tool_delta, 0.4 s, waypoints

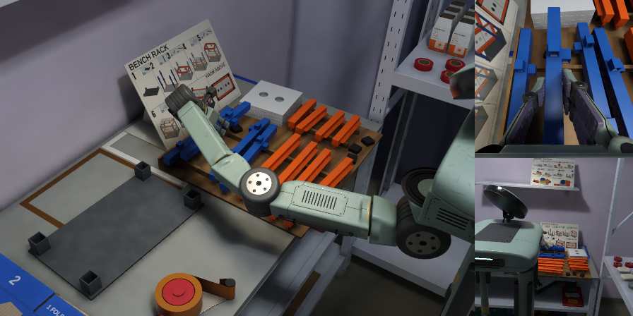R -40 947 1326, 39 73 56, 82 0 -57, 24. Base. Camera 1043, 1 63 78, 100 -2 0

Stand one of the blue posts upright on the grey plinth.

R424514364503462504490 B500500500
